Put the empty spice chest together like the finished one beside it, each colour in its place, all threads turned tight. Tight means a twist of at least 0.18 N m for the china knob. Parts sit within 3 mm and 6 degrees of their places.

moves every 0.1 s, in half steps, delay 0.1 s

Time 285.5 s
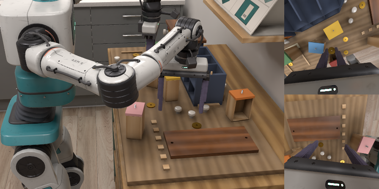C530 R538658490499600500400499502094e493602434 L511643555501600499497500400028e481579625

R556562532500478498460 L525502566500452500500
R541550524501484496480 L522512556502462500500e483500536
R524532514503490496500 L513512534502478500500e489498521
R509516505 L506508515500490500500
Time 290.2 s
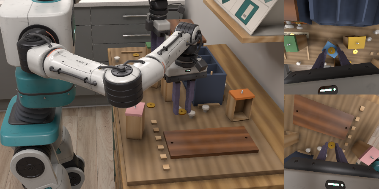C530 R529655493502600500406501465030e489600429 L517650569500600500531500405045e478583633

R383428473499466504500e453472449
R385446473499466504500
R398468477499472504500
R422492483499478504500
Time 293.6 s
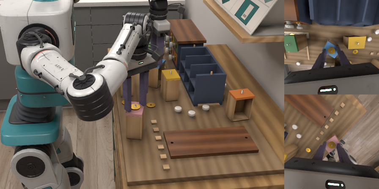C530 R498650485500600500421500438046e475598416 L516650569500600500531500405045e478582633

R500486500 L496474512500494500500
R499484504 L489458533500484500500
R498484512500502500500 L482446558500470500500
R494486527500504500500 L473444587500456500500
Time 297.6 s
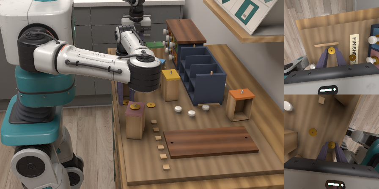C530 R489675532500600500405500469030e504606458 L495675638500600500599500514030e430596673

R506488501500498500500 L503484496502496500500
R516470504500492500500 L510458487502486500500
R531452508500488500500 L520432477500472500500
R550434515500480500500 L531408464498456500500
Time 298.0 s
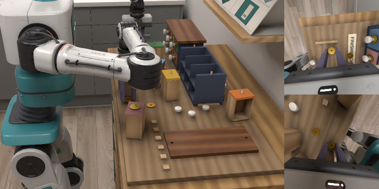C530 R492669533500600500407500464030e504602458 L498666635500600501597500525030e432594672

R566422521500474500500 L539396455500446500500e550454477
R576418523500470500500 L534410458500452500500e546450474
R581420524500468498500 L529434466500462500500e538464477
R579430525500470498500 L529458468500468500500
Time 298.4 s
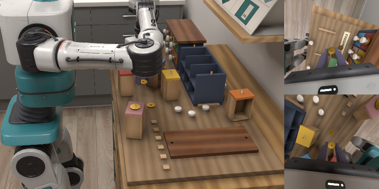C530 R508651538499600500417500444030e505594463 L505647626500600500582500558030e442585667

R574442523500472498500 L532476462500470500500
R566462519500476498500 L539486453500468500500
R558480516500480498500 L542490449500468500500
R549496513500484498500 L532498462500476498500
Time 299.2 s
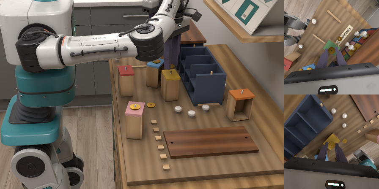C530 R529643544500600500433500426030e506591474 L516644613500600500560500580030e455581658

R500502500
hold
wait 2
R500504500 L500504500
R500508500 L500508500
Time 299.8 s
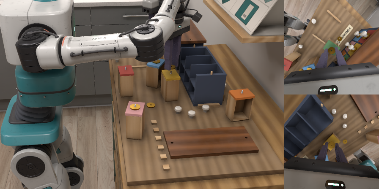C530 R529644544500600500433500426030e506591474 L516644613500600500560500580030e455581658

R500514500 L500514502
R500516498 L500518502
R500518498 L500518500
R502518500e500502498 L500518500
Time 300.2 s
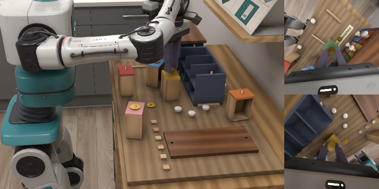C530 R529647544500600500433500426030e506593473 L516647614500600500560500580030e456582659

R502514500 L500514500
R500510500 L500510500
hold
hold
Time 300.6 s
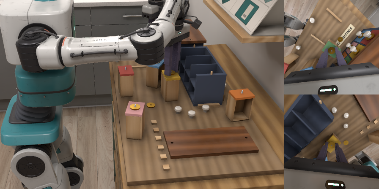C530 R529650544500600500433500426030e506593473 L516650614500600500560500580030e456583659

hold
R500500500500500500516 L500500500500500500515
hold
hold
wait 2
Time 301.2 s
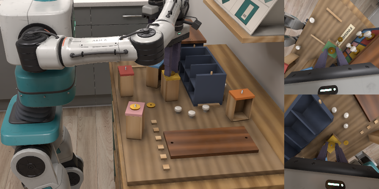C530 R529650544500600500433500426030e506593473 L516650613500600500560500580045e456583659

hold
hold
hold
R500498500
R500494500 L500498500
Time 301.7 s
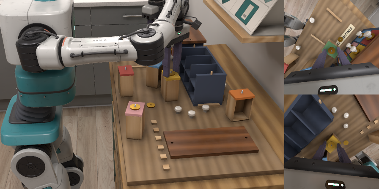C530 R529650544500600500433500426046e506593473 L516650613500600500560500580045e456583659

R503486494500498500500 L500494500
R508476485500496500500 L500488500
R514468472500494500500 L500484500
R520464458500492500500 L500482500
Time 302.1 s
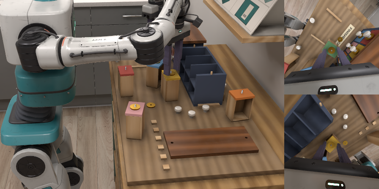C530 R530646542500600500435500424046e506591471 L516648614500600500560500580045e455582659

R528466445500488500500 L492484501500494500500
R533470436500486500500 L479488503500486500500
R534478432500486500500 L467494505500480500500
R534490434500486500500 L459498506500474502500
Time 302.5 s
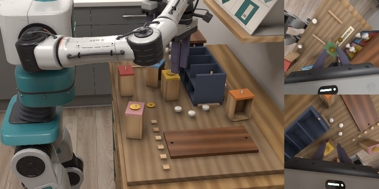C530 R537639529500600500442500419046e504590462 L513645614500600500554500584045e452582661

R529510441498486500500e491502464 L455502506500470502500e469496518
R523534455498488500500e492510469 L457510506500470500500
R517554466500488500500 L448522509500462500500
R514570470500486500500 L432540510500448502500
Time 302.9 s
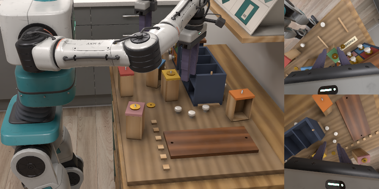C530 R543643517500600500451500413046e502593455 L503647615500600500534500594045e444582665

R514576474500486500500 L413554514500434500500
R511576477500488500500 L399566516502424500500
R509566481500490500500 L405566513500428502500
R508554485498492498500 L426556510500444502500
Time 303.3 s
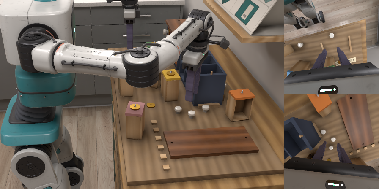C530 R545660512499600500460500409046e502601451 L483659618500600501483499599045e429591673

R505538491500494498500 L452538507500464502500
R503522496 L477522503500482502500
R502510498500500500500 L494510501
hold
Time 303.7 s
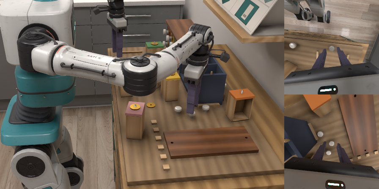C530 R546667510500600500463500407046e501604450 L474667619500600500460500592045e423594674

L500500500500500500500
L500500500
hold
hold
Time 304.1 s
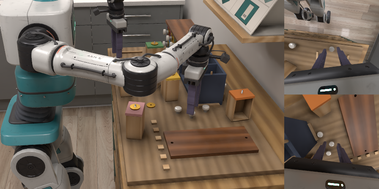C530 R546667510500600500463500407046e501604450 L474667619500600500460500592045e423595674

R498506500 L500506500
R498512500 L500514502
R500520500 L500520502
R500524500e500504500 L500524500
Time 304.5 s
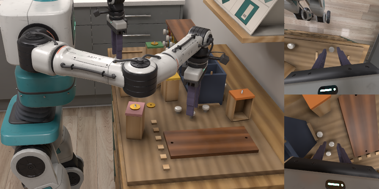C530 R546669510500600500463500407046e501605450 L474669620500600500460500592045e423595674

R500522500 L500522500
R500516500 L500516500e498496502
L500508500
hold
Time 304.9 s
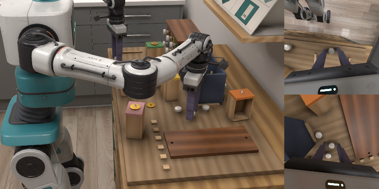C530 R546673510500600500463500407046e501606450 L474673620500600500460500592045e424595674

hold
R500500500500500500460 L500500500500500500460
R500500500500500500460 L500500500500500500460
R500502500500500500460 L500500500500500500460
L500500500500500500460
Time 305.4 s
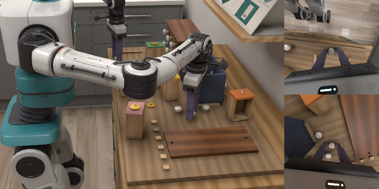C530 R546673510500600500463500407046e501606450 L474673620500600500460500592033e424595674

R500500500500500500460 L500500500500500500476
R500500500500500500475
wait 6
R500494500 L500494500
R497486504500496500500 L502482500500494500500
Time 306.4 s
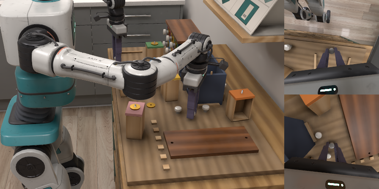C530 R546673510500600500463500407024e501606450 L474673620500600500460500592023e424595674

R494468511500484500500 L510458497500478500500
R489448523500468500500 L521432497500460500500
R480424540500448500500 L537408495500436500500
R472408557500428502500e512452540 L553396493500412500500
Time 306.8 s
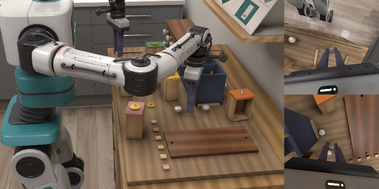C530 R544664514500600500480500402024e502601452 L478661619500600500441500580023e426591673

R466406570500412502500e513448550 L574410488500398500500
R460416581500404500500e512458558 L597434486500394500500
R455438587500406500500e511468566 L613460484500394500500
R456460585500416500500 L616478482500400498500
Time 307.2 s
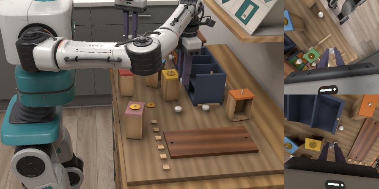C530 R536645530500600500546500411024e505592465 L496644617499600500401499516023e443579665

R466482568500436500500 L597490486500420498500
R475498549502456502500 L570498490500444498500
R486502526502478502500 L539502493500468498500
R496504512500492500500 L516506498500488498500
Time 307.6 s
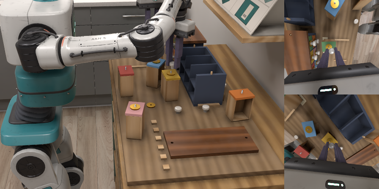C530 R529641543499600500579500439024e506591474 L515641614499600500407499463023e454575657

L504504501500496498500
hold
hold
hold
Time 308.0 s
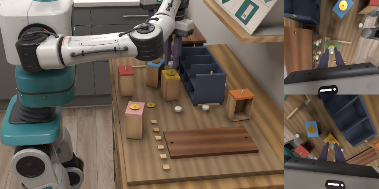C530 R529642544500600499580500440024e506591475 L516642613500600500408500460023e454576657

hold
R498504500502500500500 L500504502
R498506500 L500506502
R500510498 L500512500
R500514498 L500514500
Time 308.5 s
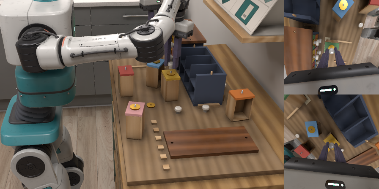C530 R529643544500600500580501440024e506592474 L516643614500600500408500460023e454576657

R500516500 L500516500
R500516500500500498500 L498516500
R500514500 L498512500
R500510500 L500508500
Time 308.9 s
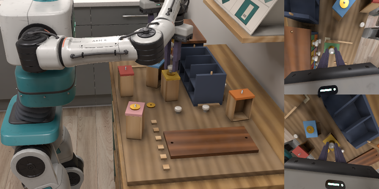C530 R529647544500600500580500440024e506594473 L516647614500600500408500460023e454577658

hold
hold
R500506500500524502500 L500506500500526500500
R500508500500550502500e500498498 L500508500500550500500e500500500
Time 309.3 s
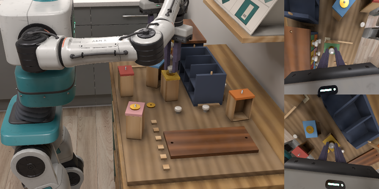C530 R529647544500600500576500435024e506594474 L516647614500600500406500467023e454578658

R500508500500560500500e499498494 L500508500500558500500
R500510500502560500500e501502496 L500510500500560500500
R500510500502560502500e500502498 L500510500500560500500
R500510500500560502500 L500510500500560502500
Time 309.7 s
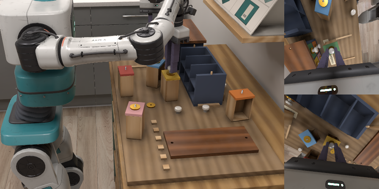C530 R529647544501600501540500408024e506593473 L516647614501600500401501511023e455578658

R500510500500558502500 L500510500500560502500
R500510500500558502500 L500510500500560500500
R500510500500560502500 L500510500500560500500
R500510502502560502500 L500510500500560500500
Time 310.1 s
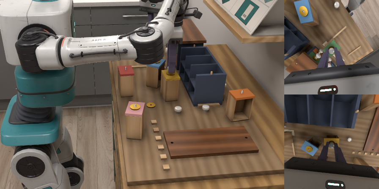C530 R529647544501600500496500400024e506593473 L516647614500600500415500553023e455580658

R500510502502560502500e500498498 L500510500500560500500
R500510502502560502500 L500510500500560500500
R500510502502560502500 L500510500500560500500
R500510502502560502500 L500510500500560500500
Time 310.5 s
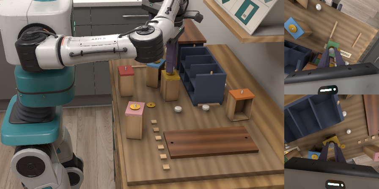C530 R529647544501600500453501412024e506592473 L516647614501600500446500584023e455581658

R500510502502560502500 L500510500500560502500
R500510502502560502500 L500510500500560502500e500502500
R500510502502560502500 L500510500500560500500
R500510502500560502500e499498496 L500510500500560500500
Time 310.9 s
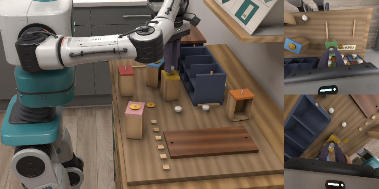C530 R529647544501600501419501441024e506592473 L516647614501600500488500599023e455582659

R502510502500560502500e498492498 L500510500500560502500
R500510502500558502500 L500510502500560502500
R500510502500558500500 L500510502500560500500
R500510502500560500500 L500510502500560500500
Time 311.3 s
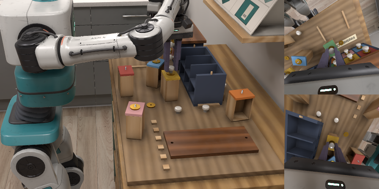C530 R529647544501600500402501481024e506590473 L516647614501600500532500595023e455583659

R502510500502560502500 L500510500502560502500
R502510500502560502500 L500510502502560502500
R502510502500560502500 L500510502500560500500
R502510502500560502500 L500510502500560500500e498500502
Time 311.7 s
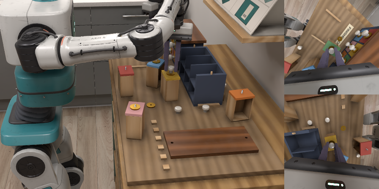C530 R529647544500600500403500526024e506591473 L516647614501600499570500571023e456585659

R502510500500560502500 L500510502502560500500
R500510500500560500500e499494496 L500510502502560500500
R500510500500560502500 L500510502502560500500
R502510500502560502500 L500510502500560500500
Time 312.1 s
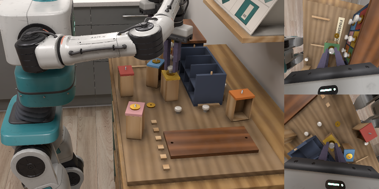C530 R529647544501600500424500565024e505589473 L516647613501600500594500534023e456585659

R502510500500560502500 L500510502500560500500
R502510500500560502500 L502510502502560500500
R502510500502560502500 L502510502502560500500
R500510500502560502500e499496494 L502510502502560500500
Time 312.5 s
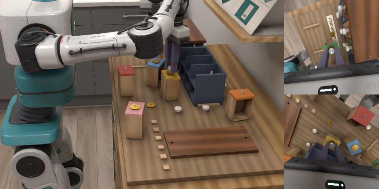C530 R529647544501600500460500592024e505589473 L516647613500600500599500489023e456586659

R500510500500560502500 L500510502500560500500
R500510500502558502500 L500510502500560500500
R502510500502558502500 L502510500500560500500
R502510500502560502500 L502510500502560500500e500500500
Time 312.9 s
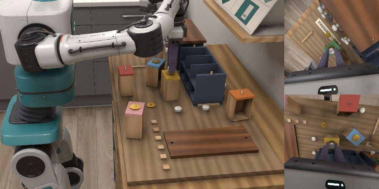C530 R529647544501600500503500600024e505588473 L515647614500600500585500447023e456587659

R500510500502560502500 L500510500500560500500
R500508500502560502500 L500510502500560500500
R502508500502560502500e499494496 L502508500500560500500
R502506500502560500500 L502506500500560500500
